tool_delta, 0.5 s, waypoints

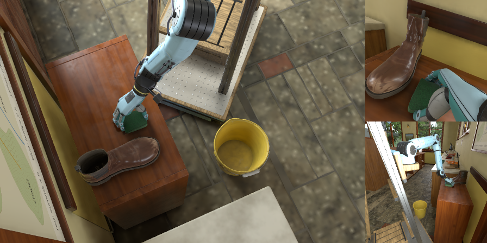R -150 1560 502, 9 93 -36, -90 -8 -42, 75, tips 15 0 124, 21 90 125, 4 91 125, -13 87 121, -27 86 109. Camera 2402, 2 95 31, 100 -2 0

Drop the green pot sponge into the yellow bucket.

R447512480500500500485t499506500i500498500m500498500r500498500l500501500
